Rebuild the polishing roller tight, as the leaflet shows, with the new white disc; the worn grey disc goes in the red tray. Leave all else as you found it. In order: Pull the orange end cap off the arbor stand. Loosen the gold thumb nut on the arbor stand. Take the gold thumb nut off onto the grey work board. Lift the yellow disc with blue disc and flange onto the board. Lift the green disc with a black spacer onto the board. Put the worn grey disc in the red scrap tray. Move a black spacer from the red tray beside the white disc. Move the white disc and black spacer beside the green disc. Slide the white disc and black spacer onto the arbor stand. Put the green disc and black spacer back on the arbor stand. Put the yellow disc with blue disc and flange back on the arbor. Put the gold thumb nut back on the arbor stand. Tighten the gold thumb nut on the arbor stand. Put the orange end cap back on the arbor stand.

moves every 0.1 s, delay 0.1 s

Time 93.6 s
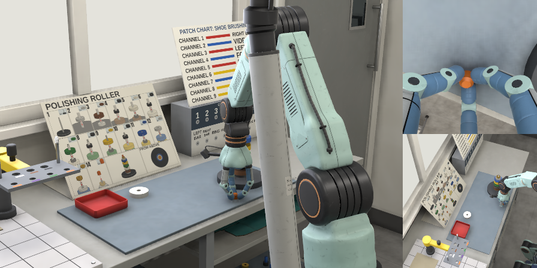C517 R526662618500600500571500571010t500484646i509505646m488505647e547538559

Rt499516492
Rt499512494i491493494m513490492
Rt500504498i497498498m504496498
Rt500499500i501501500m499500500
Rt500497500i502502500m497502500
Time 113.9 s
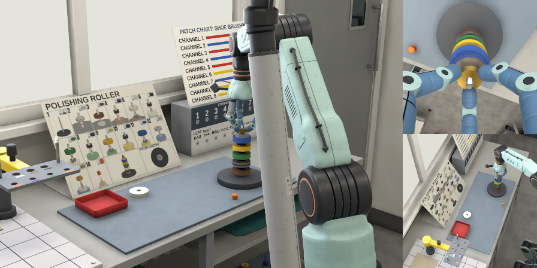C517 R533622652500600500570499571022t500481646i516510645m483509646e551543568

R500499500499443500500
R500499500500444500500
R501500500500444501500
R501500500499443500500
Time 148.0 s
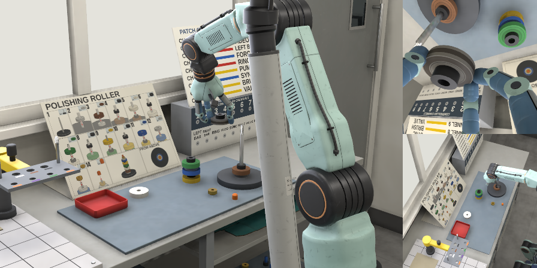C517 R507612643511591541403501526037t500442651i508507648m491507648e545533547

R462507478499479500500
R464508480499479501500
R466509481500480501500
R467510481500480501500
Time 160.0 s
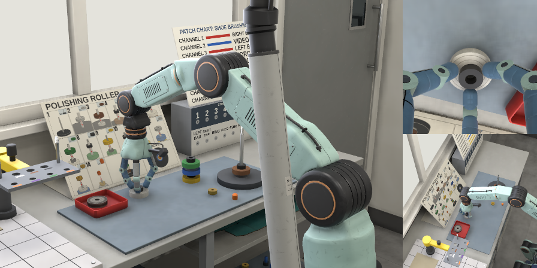C517 R456658623500600500417500444036t500474647i523514646m479513647e515565567

hold
hold
hold
hold
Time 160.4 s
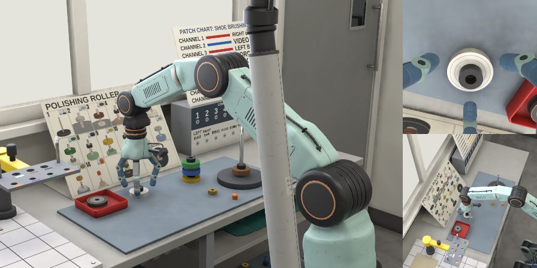C517 R456658623500600500417500445074t500454647i539522646m461523647e515565567

hold
R500499500
R500498500
R500497500
hold
R500499500
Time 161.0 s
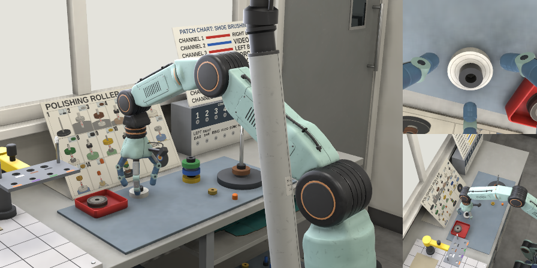C517 R456657623500600500417500445075t500454647i539523646m460523647e515565567

hold
hold
R501508499t500505500i496498500m504497500
R501515499
R501512499t500505500i496498500m504497500
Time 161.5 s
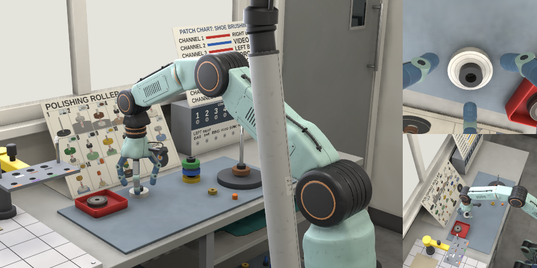C517 R456658623500600500417500444074t500455647i539522646m460523647e515565567

Rt500505500i496498500m505497500
R500499500500500501500t500505500i496498500m505497500
Rt500505500i496498500m505497500
Rt500505500i496498500m505497500
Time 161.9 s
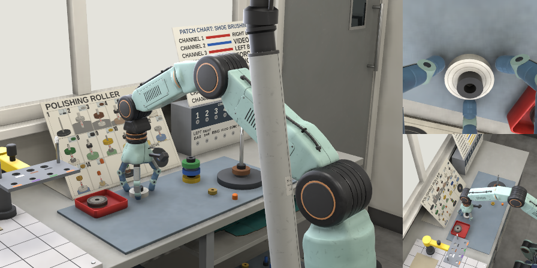C517 R456661623500600500417500444064t500461647i535520646m465520647e515566567

Rt500505500i496498500m505497500
Rt500505500i496498500m505497500
Rt500501500i496497500m501500500
Rt500501500i500499500m502499499
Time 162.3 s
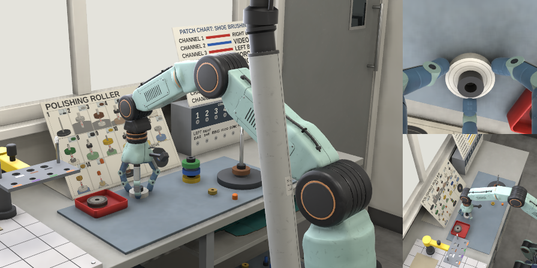C517 R456661623500600500417500445052t500467647i530518646m470517647e515565567

Rt500506498i494496498m508495497
Rt500512496i488493495m515491494
Rt500515495i483491494m518489493
hold
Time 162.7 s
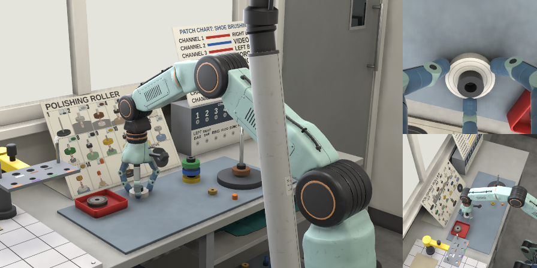C517 R456661623500600500417500445049t500468646i529516646m472516646e515565567

R500495500
R501490501
R505483505500504500500
R511479510500510500500
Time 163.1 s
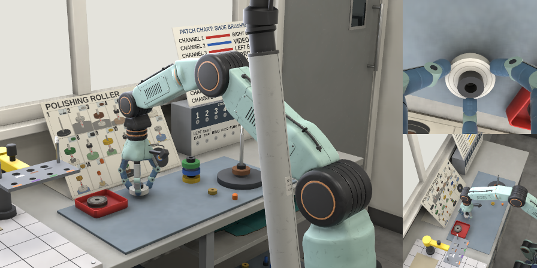C517 R456658623500600500416500445049t500468646i528517646m472516646e515565567

R517477515500515500500
R521479518499517499500
R522483519499518499500
R520485519500519500500
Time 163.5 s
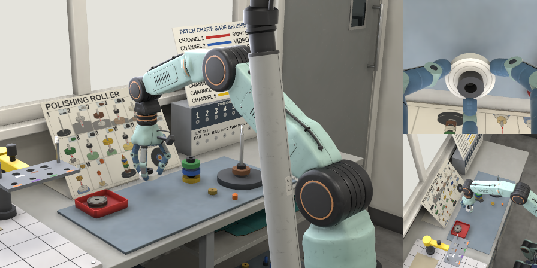C517 R464649630500600499406500465049t500468646i528517646m472516646e520562568

R520486517501519500500
R519487517500519500500
R519488517500519499500
R519489517500518499500
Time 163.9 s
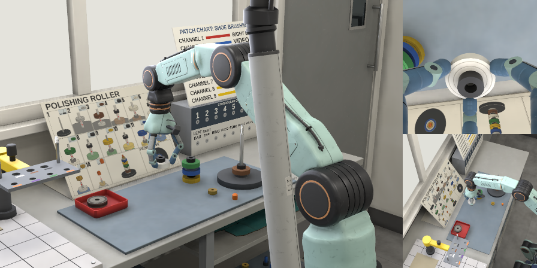C517 R472643638500600499400500494049t500468646i528517646m472516646e524560571

R519489517500518500500
R519489517500518500500
R521489518500518499500
R522488520501519499500
